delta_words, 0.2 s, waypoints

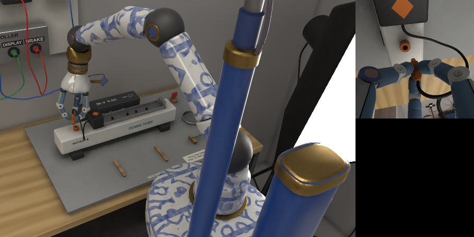R -240 808 1013, -7 97 -23, 0 -23 -97, 9, tips 0 -10 145, 12 6 145, -12 7 145. Base. Camera 1797, 7 61 79, 99 -11 0

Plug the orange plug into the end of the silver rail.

R right 3 down 10 away 10 tipaway 1 tipright 2 close 9t500512494i483491490m516491491 B500500500
